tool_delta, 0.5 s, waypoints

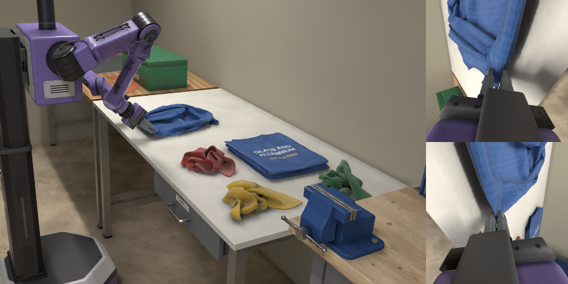R -228 704 1886, 66 67 35, 59 -74 32, 7. L -331 704 2075, 65 67 36, -59 74 -32, 17. Base. Camera 1546, 2 37 93, 100 -5 0

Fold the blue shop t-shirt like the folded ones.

R498514478522500500532 L502486478480501500519 B500500500
